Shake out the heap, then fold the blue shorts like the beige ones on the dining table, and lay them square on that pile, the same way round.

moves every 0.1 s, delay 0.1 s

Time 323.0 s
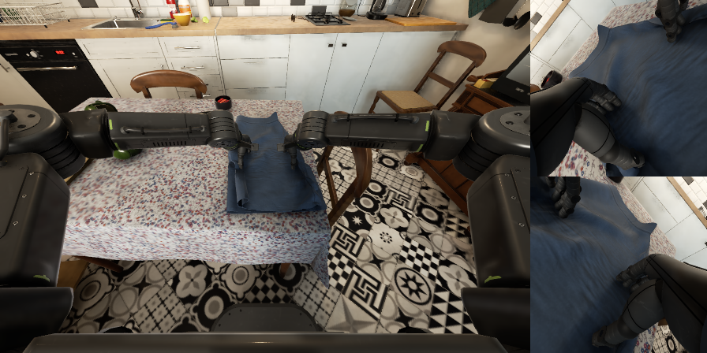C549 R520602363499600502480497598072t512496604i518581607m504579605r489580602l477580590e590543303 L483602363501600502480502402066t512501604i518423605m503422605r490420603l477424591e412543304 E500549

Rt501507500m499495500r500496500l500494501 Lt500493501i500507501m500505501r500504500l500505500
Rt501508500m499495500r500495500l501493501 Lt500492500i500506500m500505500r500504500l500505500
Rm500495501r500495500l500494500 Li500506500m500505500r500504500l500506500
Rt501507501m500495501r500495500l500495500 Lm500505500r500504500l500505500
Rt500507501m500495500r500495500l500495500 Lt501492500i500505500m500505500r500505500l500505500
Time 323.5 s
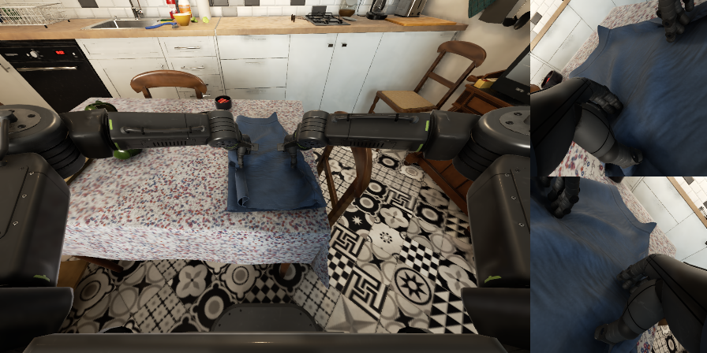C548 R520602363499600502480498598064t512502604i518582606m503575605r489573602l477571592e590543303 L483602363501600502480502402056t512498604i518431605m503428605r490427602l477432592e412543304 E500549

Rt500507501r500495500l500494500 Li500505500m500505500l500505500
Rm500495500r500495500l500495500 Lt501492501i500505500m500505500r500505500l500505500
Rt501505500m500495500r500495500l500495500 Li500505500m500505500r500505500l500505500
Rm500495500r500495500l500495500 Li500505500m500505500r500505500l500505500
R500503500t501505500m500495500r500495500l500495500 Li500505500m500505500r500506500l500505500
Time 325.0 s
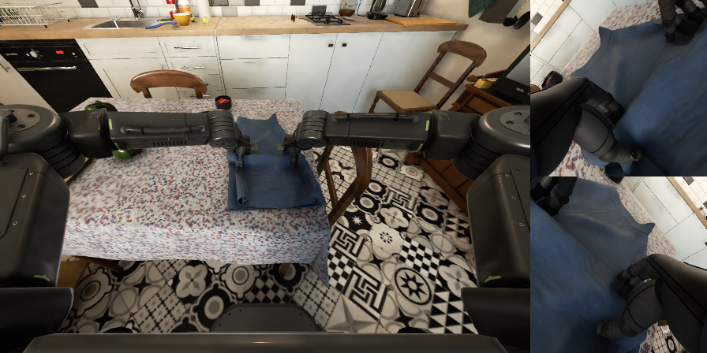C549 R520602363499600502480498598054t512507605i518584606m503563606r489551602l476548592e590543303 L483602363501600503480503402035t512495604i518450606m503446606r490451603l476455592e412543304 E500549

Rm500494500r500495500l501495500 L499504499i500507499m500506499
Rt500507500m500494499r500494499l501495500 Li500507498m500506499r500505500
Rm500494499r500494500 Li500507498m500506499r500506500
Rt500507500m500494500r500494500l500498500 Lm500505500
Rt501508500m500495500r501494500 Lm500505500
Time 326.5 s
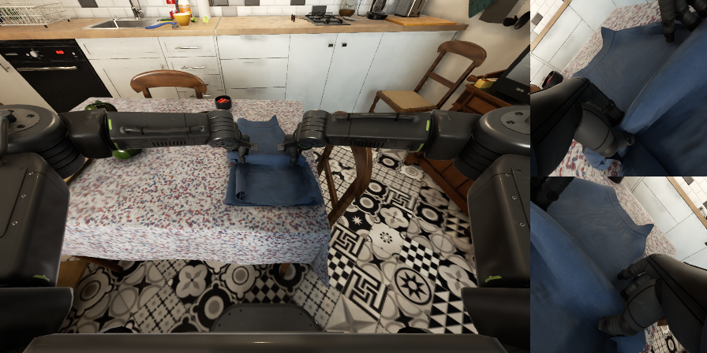C549 R520602362499600502480498598040t512511605i518585606m503543606r489538602l477540592e590543302 L483602363501600503480503402004t513479604i517462604m503462605r489461603l477460592e411543304 E500549

R501504500t503535490i500485503m501492495r500521500l500521500 L499504499
Rt505544481i499478502m501489493
R500503500t505536483i499482500r500507500l502510499
Ri499485499m500486493r500501500l501501499
Ri500488498m501483492r500498500
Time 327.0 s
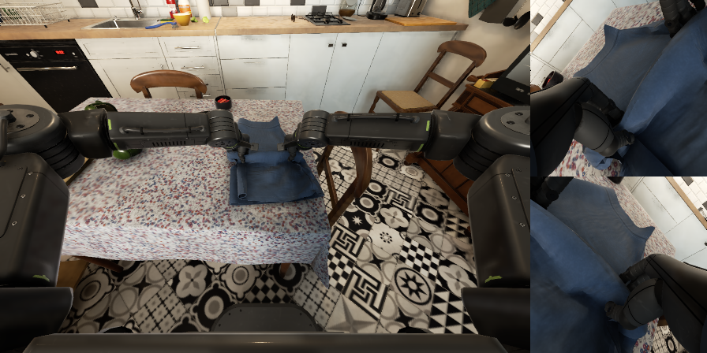C549 R520602363499600503480497598014t515531601i517570608m504544606r489558602l477559592e590543302 L483602363501600503480503402004t513478604i518461604m503461605r489461603l477460592e411543304 E500549

Rt502527485i500489498m501482492r500496500l500497500 L500504500
Rt502527485i500490498l500497500
Rt503532482i500485495r500493500l500493500
Rr500492500l500492500
R501504500r500493500l500493500 L499504499
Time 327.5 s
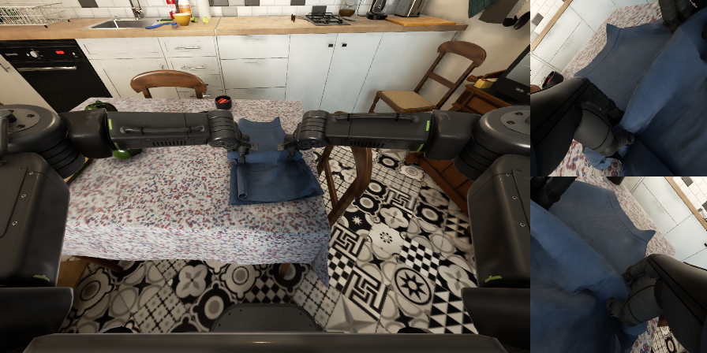C548 R520602363499600503480497598004t516535601i517560606m503545608r489553602l477555592e590543303 L483602363501600503480503402004t513478604i518461604m503461605r489461603l477460592e412543304 E500549

Rt502530482i500493498m502481490
R501504500
Rl500499500
Rt502530481i500492498r500498500l500499500
R502503501
Rl500499500
hold
R501504500
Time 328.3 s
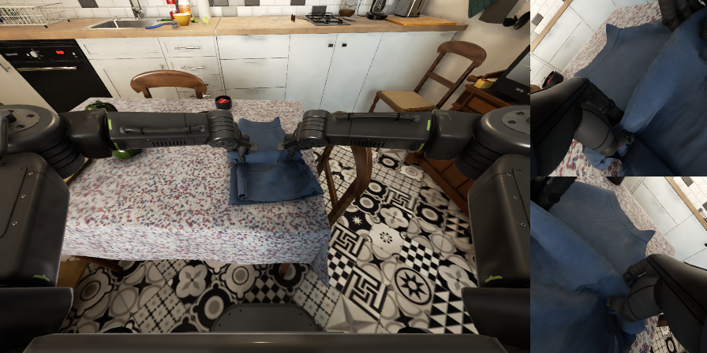C548 R520601363499600503480497598002t516538602i516558604m502546609r489546603l477547592e591542302 L483602363501600503480503402004t513478604i518461604m503461605r489461603l477460592e411543304 E500549

Ri501491498
hold
hold
R501503500t503530480
hold
hold
R501504500r500498499
hold
hold
hold
R501503500
hold
hold
R501504500
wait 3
R501500500 L499502499
R501497500 L499498499
R501491500l500499500 L499492499
R501485500 L499486499
R502479499 L499479499
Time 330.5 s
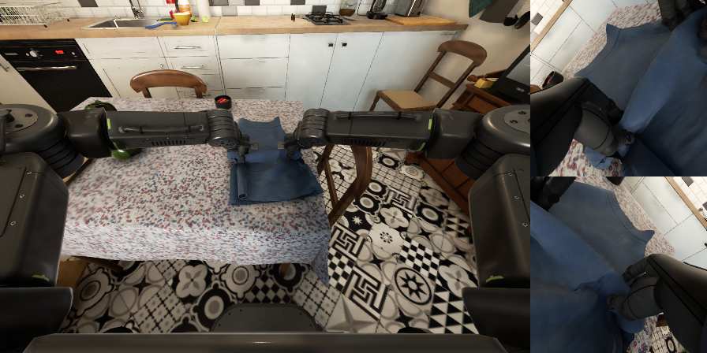C549 R520600362499600502480497598000t517540601i517559605m502546609r489545602l477546592e591542302 L482601362501600503480503402004t513477604i518461605m503461605r489461603l477460592e411542303 E500549

R502476499t501528481 L499475498r500501499
R502474499i500489497 L499474498
R501473500t500526482 L499473498
R501473499 L499473499
R501472499 L499473498
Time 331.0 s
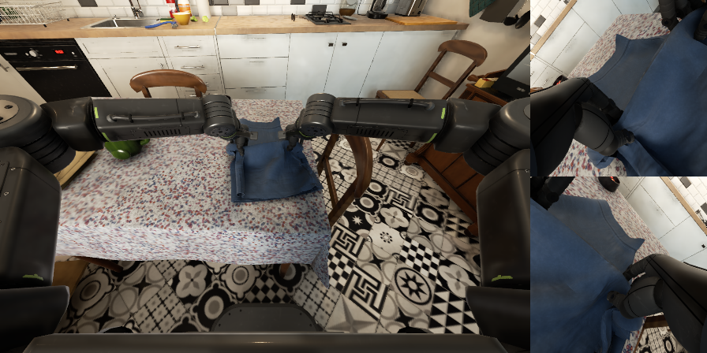C549 R520592362499600502480497598000t519543600i517561605m502546609r489544602l477545592e591538300 L482592362501600503480503402004t513477604i518460605m503461606r489461603l477460592e410538302 E500549

R501472499e499485497 L499473499e501486497
R502472499 L499473498
R502474499 L499475498
R501476499 L499476498
R501480500 L499480499
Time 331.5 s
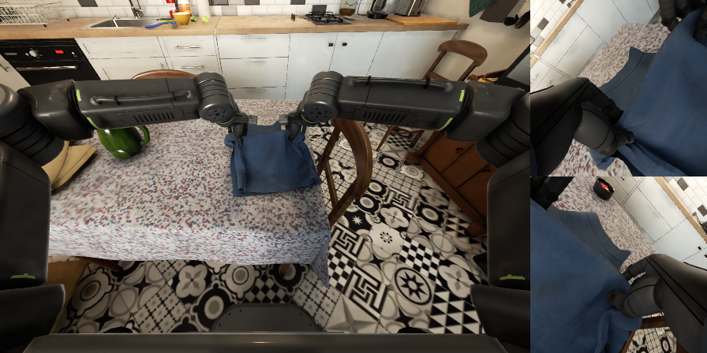C549 R520582362499600502480497598000t519543600i517561605m502546609r489544602l477545592e591533299 L482582362501600503480503402004t513477604i518460605m503461606r489461603l477460592e410533301 E500549

R501484500 L499484499
L499490499
hold
hold
hold
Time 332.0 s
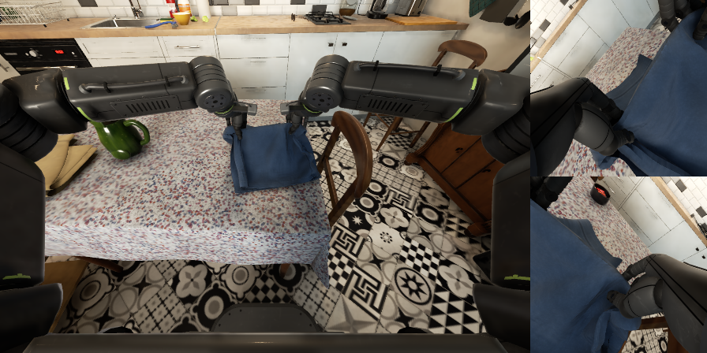C549 R520577362499600502480498598000t519543600i517561605m502546609r489544602l477545592e591531299 L482577362501600503480503402004t513477604i518460605m503461606r489461603l477460592e411531300 E500549

R501498499
hold
R501497499 L499498499
R501494499501501500500 L499495499
R501489499 L499490499501500500500
R501482499502501500500 L499482498502500500500
R501476499503501500500 L500476498
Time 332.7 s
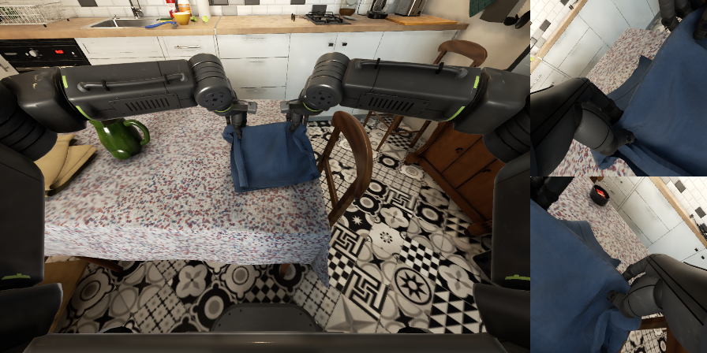C549 R520575362499600503480497598000t519543600i517561605m502546609r489544602l477545592e591531298 L482576362501600503480503402004t513477604i518460605m503461606r489461603l477460592e411531300 E500549

R501470499503501500500 L500470498503500500500
R500466498504501500500 L500466498504500499500e501486495
R500463498504501501500 L500464497504500499500e501484494
R500463497504501501500 L500463497504500499500
R500463497504501501500e498484494 L500463497504500499500
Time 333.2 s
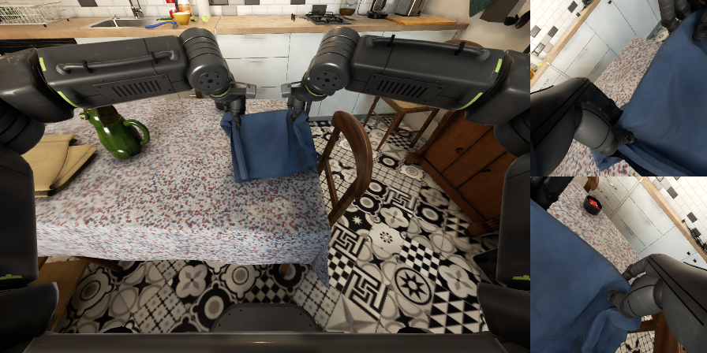C549 R520565362499600507480493598000t520543600i517561605m502546609r489544602l477545592e591527297 L483565361502600507480507402003t513477604i518460605m503461606r489461603l477460592e410526298 E500549

R500464496504500500500 L500464497504500500500
R500464496504500500500 L500465497504500500500e503481492
R500464496505500500500e497481492 L500466496504500500500e503478490
R500465495505501501500e498478489 L500466495505500499500e502479489
R500466494506501501500e499479488 L500466494506500499500e500483490
